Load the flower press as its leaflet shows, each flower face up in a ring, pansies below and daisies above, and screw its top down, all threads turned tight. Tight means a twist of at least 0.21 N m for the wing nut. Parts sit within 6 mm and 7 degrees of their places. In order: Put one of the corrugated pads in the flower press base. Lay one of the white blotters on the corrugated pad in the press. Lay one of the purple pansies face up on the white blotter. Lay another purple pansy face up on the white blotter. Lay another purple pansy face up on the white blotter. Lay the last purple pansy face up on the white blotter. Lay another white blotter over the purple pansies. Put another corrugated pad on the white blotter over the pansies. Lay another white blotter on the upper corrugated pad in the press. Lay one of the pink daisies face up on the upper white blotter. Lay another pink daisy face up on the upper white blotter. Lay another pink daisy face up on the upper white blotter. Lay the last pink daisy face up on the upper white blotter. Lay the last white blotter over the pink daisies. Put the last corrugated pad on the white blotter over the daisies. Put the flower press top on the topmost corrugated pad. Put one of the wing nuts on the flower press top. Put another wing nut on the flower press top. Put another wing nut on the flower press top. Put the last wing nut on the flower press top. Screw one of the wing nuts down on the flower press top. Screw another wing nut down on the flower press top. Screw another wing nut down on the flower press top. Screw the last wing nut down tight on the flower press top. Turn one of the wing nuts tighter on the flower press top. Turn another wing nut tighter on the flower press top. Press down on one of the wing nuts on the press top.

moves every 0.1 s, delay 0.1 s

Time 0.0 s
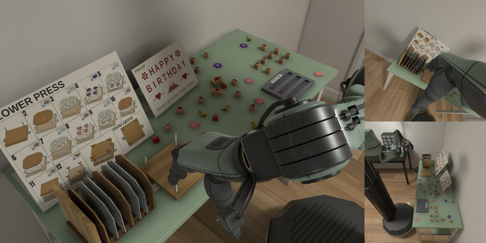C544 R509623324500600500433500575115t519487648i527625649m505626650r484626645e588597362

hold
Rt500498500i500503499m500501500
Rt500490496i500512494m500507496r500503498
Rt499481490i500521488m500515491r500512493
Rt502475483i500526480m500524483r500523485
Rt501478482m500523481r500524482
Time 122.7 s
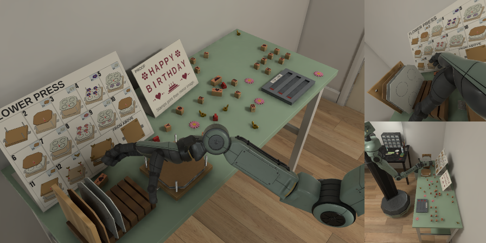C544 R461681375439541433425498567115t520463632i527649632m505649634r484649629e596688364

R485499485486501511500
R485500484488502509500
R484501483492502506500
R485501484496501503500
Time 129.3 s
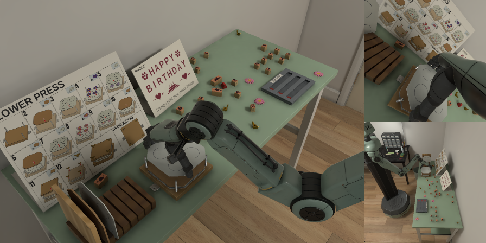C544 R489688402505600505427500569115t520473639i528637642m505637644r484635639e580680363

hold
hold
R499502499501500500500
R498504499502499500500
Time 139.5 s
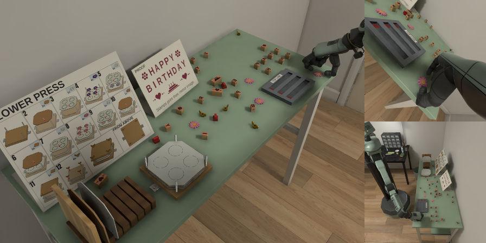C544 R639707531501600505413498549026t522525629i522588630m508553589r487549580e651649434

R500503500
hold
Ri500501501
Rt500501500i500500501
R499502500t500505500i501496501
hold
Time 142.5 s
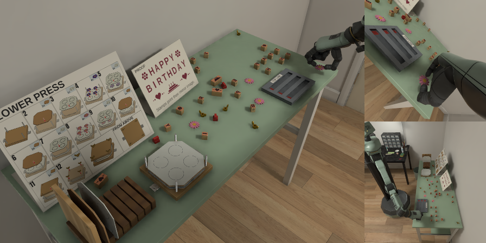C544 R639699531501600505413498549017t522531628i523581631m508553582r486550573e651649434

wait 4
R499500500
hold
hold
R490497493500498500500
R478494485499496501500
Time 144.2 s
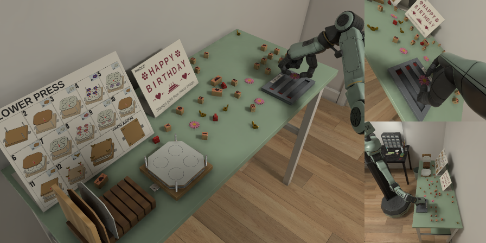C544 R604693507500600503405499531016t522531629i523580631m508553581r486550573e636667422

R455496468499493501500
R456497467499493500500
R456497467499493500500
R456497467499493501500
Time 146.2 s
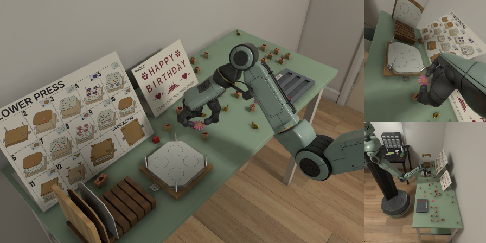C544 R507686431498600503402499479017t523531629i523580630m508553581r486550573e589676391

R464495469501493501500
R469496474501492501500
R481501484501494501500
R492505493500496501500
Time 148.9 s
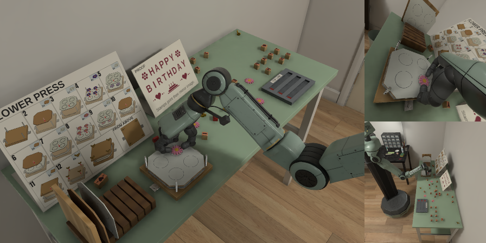C544 R494698419496600504405498467017t523531629i523580630m508553581r486550573e586677385

R498500500
hold
hold
R501500500i500498499
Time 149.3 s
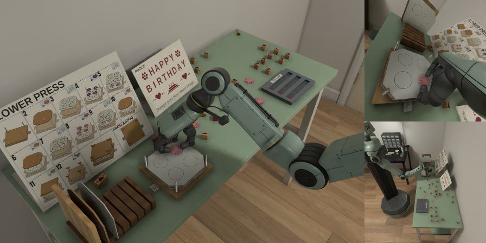C544 R493698419497600504405498467017t523531629i523580630m508553581r486550573e585676385

R502498500t500501500i500499500
R502491500500502500500t500499500i500501500
R504483502500504500500
R512481509500510501500t500498500i500501500
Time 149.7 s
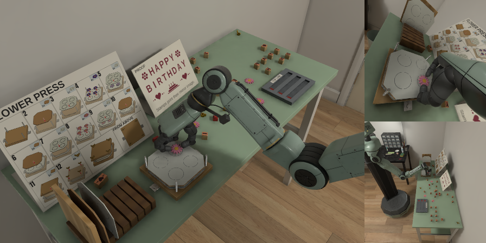C544 R494696419496600504405498469017t522530629i523581630m508553581r486550573e585677385

R521484518500516501500t500497500i499504500m500500503r500499502
R530488527499518500500t500494500i499507500m500500505r500499505
R535491534499519500500m500500506r500499505
R536495538500519500500t500497500m500500505r500500504
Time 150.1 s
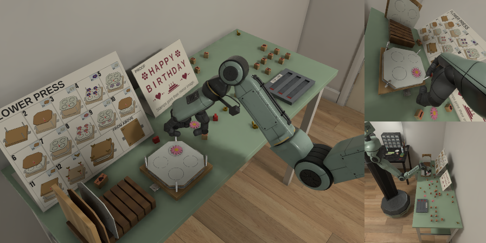C544 R506688431496600504400496496026t522525629i522587630m508553586r487549577e592679387

R536498540500518499500m500500504r500500503
R535499542500518499500
R535500543500518499500
R535500543500517499500
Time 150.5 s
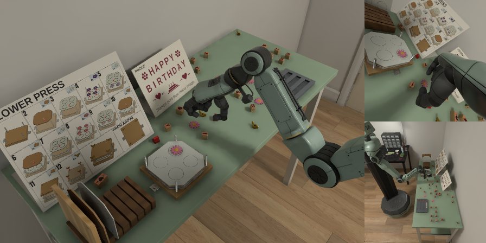C544 R520688447498600505402497521027t522524629i522588630m508552589r487549580e597681390

R535500543500517499500
R535501543501518499500
R535501543501518499500
R535501543501517499500
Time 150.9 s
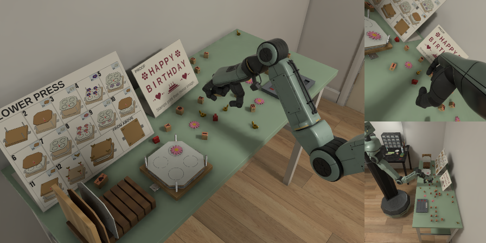C544 R537688468500600504413498549027t522524629i522588630m508552589r487549580e604680396

R535502543501517499500
R535502542501517499500
R535502543501518499500
R535502543501519500500
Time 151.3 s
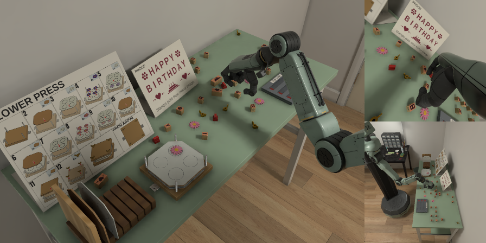C544 R553689487502600504429498570027t522524629i522588630m508552589r487549580e609678402

R534503543501519500500
R532505542501518499500
R529507539501518499500
R522510532501517500500
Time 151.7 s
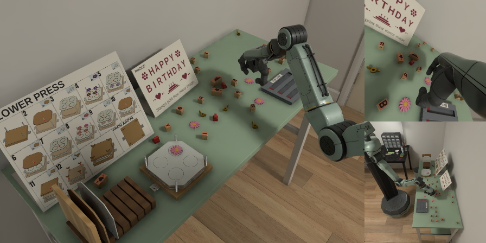C544 R566691503503600504448498585027t522524629i522588630m508552589r487549580e611676407

R515512525501515500500
R507514518501509499500
R502514512501504499500
R500509506
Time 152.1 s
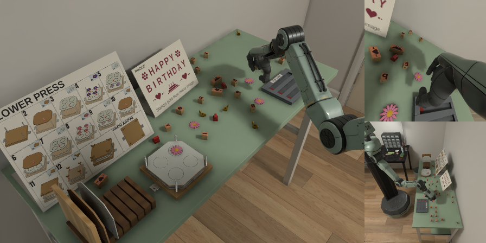C544 R572697514504600503465499594027t522524629i522588630m508552589r487549580e612673411

hold
hold
hold
hold
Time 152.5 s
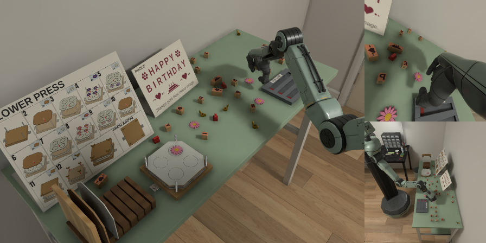C544 R572698514504600504465498594027t522524629i522588630m508552589r487549580e612673411

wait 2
R499500500
R498500500
hold
R501500500
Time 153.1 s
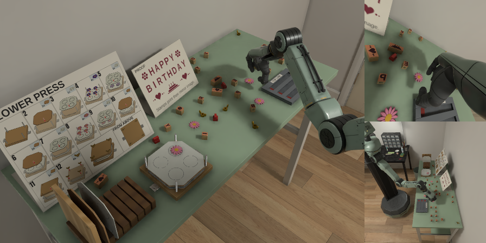C544 R571698514504600504465498594027t522524629i522588630m508552589r487549580e612673411

R501500500
hold
R497502504500501500500
R491507511500502500500
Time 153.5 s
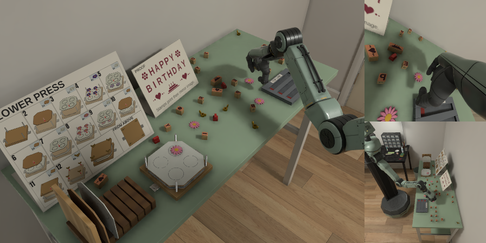C544 R571698515504600504465498594027t522524629i522588630m508552589r487549580e612673411

R489513514500503500500
R491518512
R495519507
R498516502501501501500
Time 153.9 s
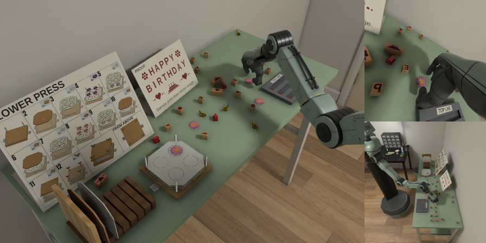C544 R567704520504600503468499595027t522524629i522588630m508553589r487549580e609670414

R500511500
R500505500
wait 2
Rt500504499i500497500
R500502500t500506499i501495500
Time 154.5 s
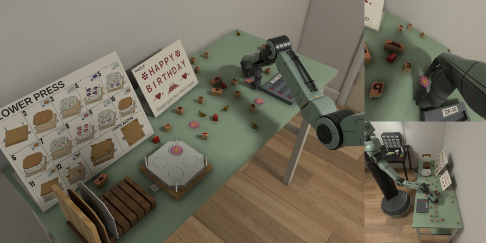C544 R567708520504600503469498595027t522524629i522588630m508552589r487549580e609670413

Rt500505500
Rt500503500i501495500
R500502499i500496501
Rt500502500i500496500
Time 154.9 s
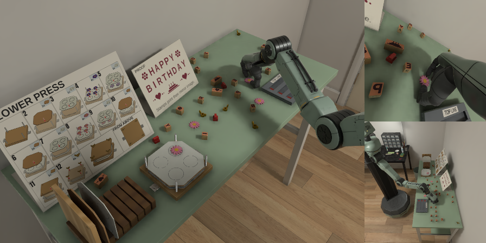C544 R567708520503600504469498595019t522529628i523583630m508552589r487549580e609670413

R501502500i500496501
R501502500t500499500i500500501
Rt500501499i500498499m500500498r500500498
Rm500500496r500500496
Rt500503499i500497499
Rm500500496r500500496
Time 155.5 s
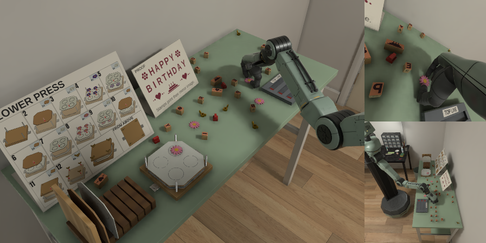C544 R567708520503600504469497595018t522530628i523581630m508553588r487549578e609670413

Rt500502500m500500496r500500497
Rr500501497
hold
hold
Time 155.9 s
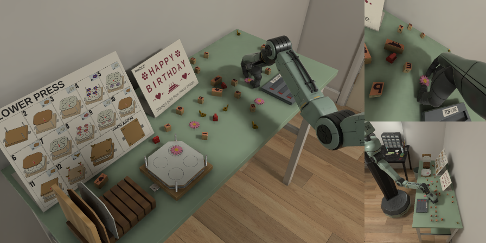C544 R567708520503600504469498595017t523531629i523581630m508553582r487549573e609670413

R501501500
R501498500
R501495500
R500490500
R500486500
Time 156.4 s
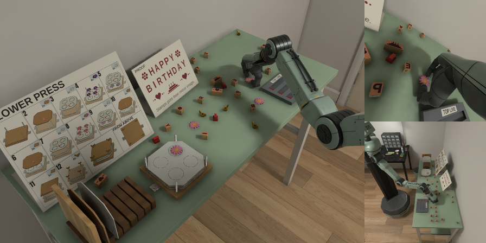C544 R567707520504600503469498595017t523531629i523581630m508553582r487550573e609670413

R499484500
R499486500
R499490500
R500494500
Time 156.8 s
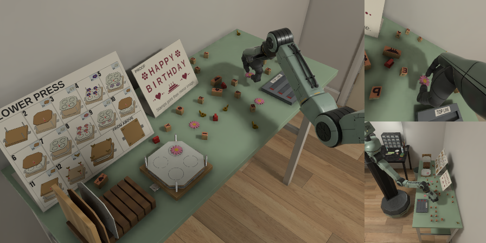C544 R567700520504600504469498595017t523531629i523581630m508553582r487550573e609669414

hold
hold
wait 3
R502500500
hold
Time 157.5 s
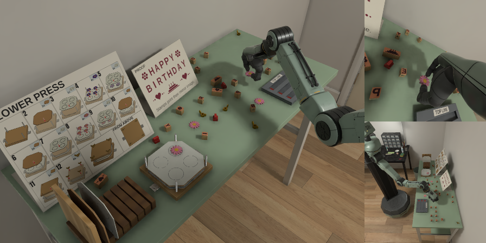C544 R567699520504600503469498595017t523531629i523581630m508553582r487550573e609669415

hold
hold
R491497489500498499500
R481493476500497499500
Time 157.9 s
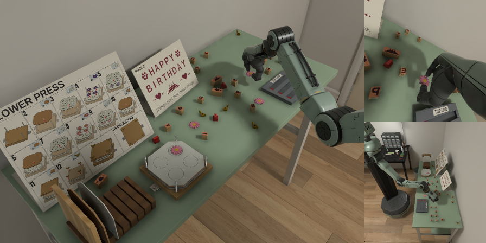C544 R566699518504600504468498595017t523531629i523581630m508553582r487550573e608669414

R473491466500496500500
R469491461499494500500
R467493458499494500500
R467493457499494500500
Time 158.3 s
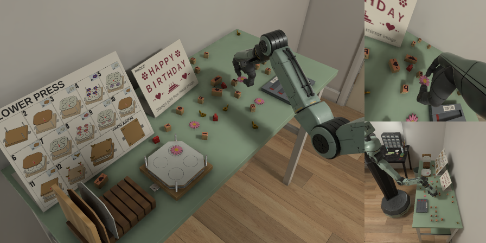C544 R553695502504600504461498592017t523531629i523581630m508553582r487550573e604674405

R467494456499494500500
R467495457499494500500
R467495457499493500500
R467496456499493500500
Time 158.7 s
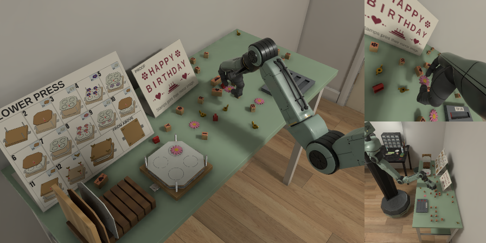C544 R541693486504600504454498589017t523531629i523581630m508553582r487550573e601678398

R467495456499494500500
R467496456499494500500
R467496457499493500500
R468496456499493500500
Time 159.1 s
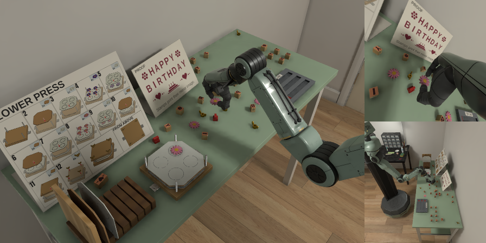C544 R525691464503600505444498583017t523531629i523581630m508553582r487550573e595680388

R469495457499494500500
R469496456499494500500
R468496457499493500500
R469497457500493501500
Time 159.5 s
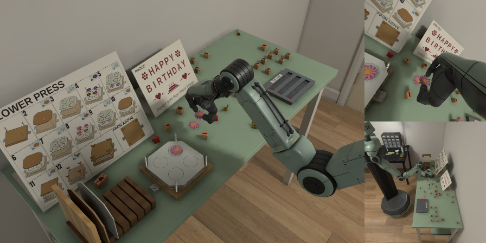C544 R512689447503600504437498578017t523531629i523581630m508553582r487550573e591681382

R469498457500494501500
R469499457499494500500
R468500457499493500500
R468501457500493501500
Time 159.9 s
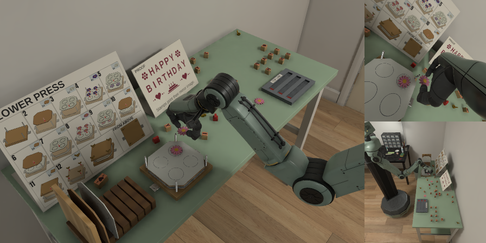C544 R497689425502600505429498570017t523531629i523581630m508553582r487550573e584680374

R469503458500493501500
R471506461500492500500
R479513472500493500500
R488518484499495500500
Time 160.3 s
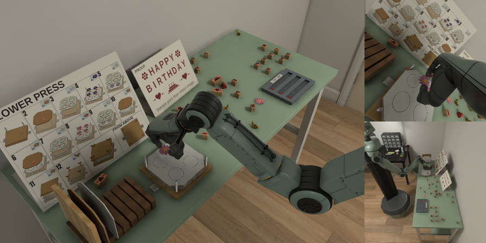C544 R485691410502600506422498563017t523531629i523581630m508553582r487550573e580679368

R496519494499497501500
R500515499
R500508500
hold
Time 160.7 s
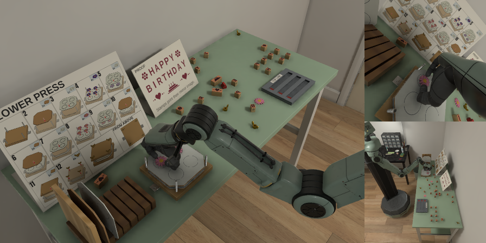C544 R483698407501600505420498560017t523531629i523581630m508553582r487550573e582681366

hold
hold
R501500501t499501499i500498499m500500499
Ri500499500
Rt500499500i500501500m500500501
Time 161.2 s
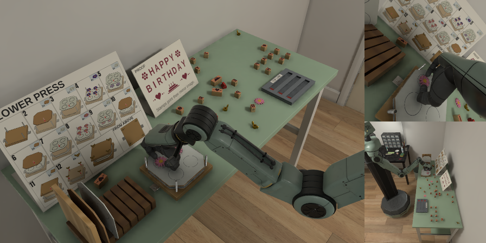C544 R483698408501600505420498560017t522531629i523581630m508553582r487550573e582681366

Rm500500501
Rt501498501i500501500
Rt500496500i499504500m500500502r500499502
Rt500494500i499506500m500500504r500499505
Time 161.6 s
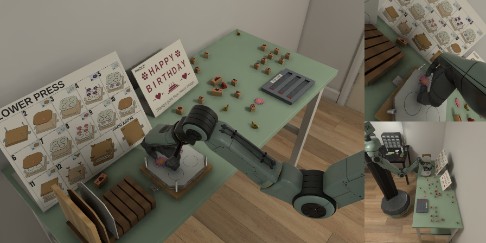C544 R483698408501600505420498560019t523529629i523582631m508553583r487550573e582681366

Rt499496500m500500505r500499505
Rm500500505r500500504
Rr500500503
R501498500
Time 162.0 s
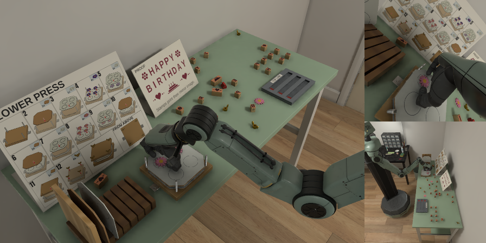C544 R483698408501600505420498560026t522525629i522587631m508552588r487549578e582681366

R503490501
R507483505500499500500
R520484514500498500500
R534489523500497500500
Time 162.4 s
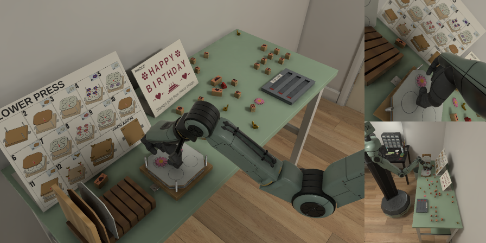C544 R486693409501600505420498559026t522525629i522588631m508552589r487549580e583681368

R541493528499497500500
R542495530499498500500
R541498531
R540499532500499499500
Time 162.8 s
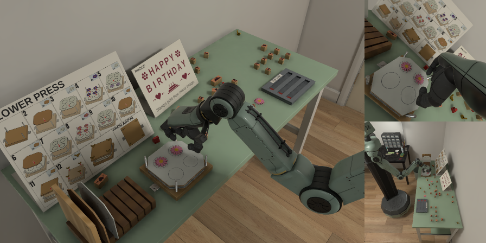C544 R503690422500600505418497557026t522525629i522588631m508552589r487549580e593685373

R540501533500498499500
R540501533
R540502534500499499500
R540501534500499498500
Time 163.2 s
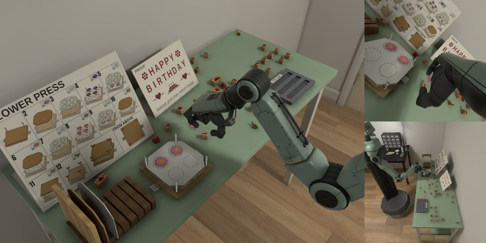C544 R521691436500600505416498555026t522525629i522588631m508552589r487549580e602687378

R540502533
R540502533500499499500
R540503533
R539503533
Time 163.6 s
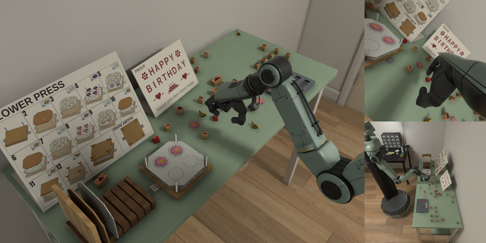C544 R539691451501600505415499553026t522525629i522588631m508552589r487549580e609687384

R539502533500499499500
R540502533
R540502532500499500500
R540502532
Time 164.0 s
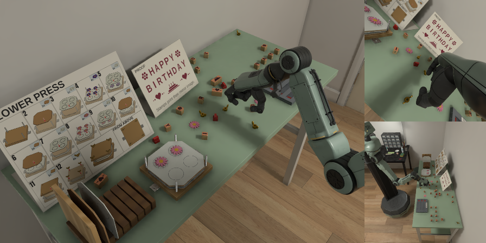C544 R554693464502600504415499552026t522525629i522588631m508552589r487549580e614686389

R539502533501499500500
R538504532
R534504529501499500500
R528504525500498500500
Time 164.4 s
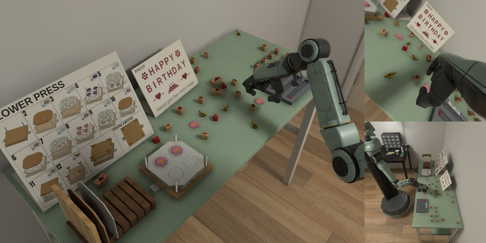C544 R571694478501600505414498551026t522525629i522588631m508552589r487549580e620684396

R514508518
R502511512501499500500
R498508506
hold
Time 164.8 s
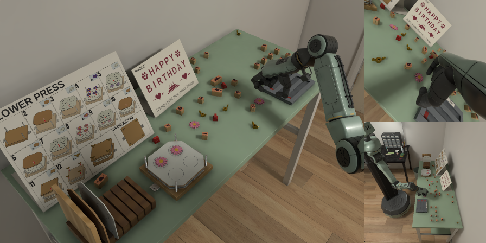C544 R578698487500600505412498548026t522525629i522588631m508552589r487549580e623682400

R500500500
hold
hold
hold
hold
